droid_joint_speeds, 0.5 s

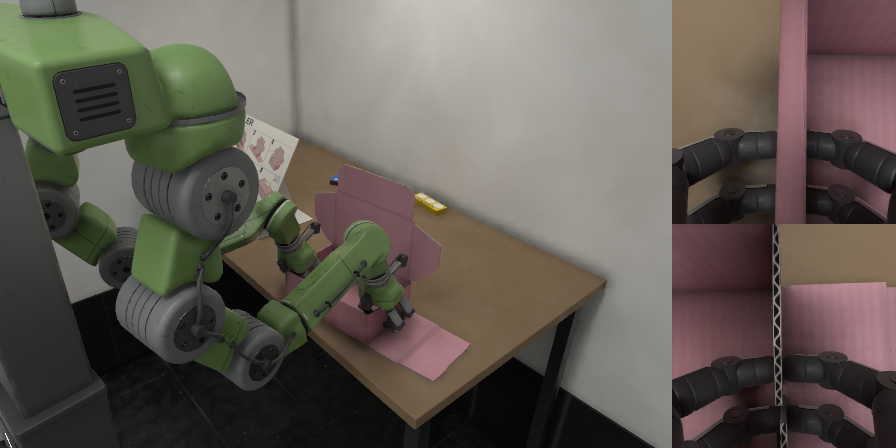R joints -4 -22 47 80 147 102 -120, 514 -172 798, 36 1 -93, 3 -100 0, 0, tips 18 -9 128, 18 6 129, -18 7 130, -18 -8 130. L joints -24 -21 46 78 137 100 -95, 498 66 790, 40 4 -92, 4 -100 -3, 4, tips 19 12 130, 18 -9 128, -18 -9 127, -18 13 127. Torso joints 691. Base. Camera -217 -720 1541, 63 61 -49, 70 -72 0

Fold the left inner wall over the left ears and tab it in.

[0.00, 0.01, 0.00, -0.01, 0.00, 0.00, 0.00, 1.00, 0.000, 0.000, 0.000, 0.000, 0.000, 0.000, 0.000, 0.000, 0.000, 0.000, 0.000, 0.000, -0.09, -0.10, -0.20, 0.15, -0.02, -0.55, 0.42, 1.00, -0.002, 0.001, -0.003, 0.000, 0.000, 0.000, 0.000, 0.000, 0.000, 0.000, 0.000, 0.000, -0.001, 0.000, 0.000, 0.002]
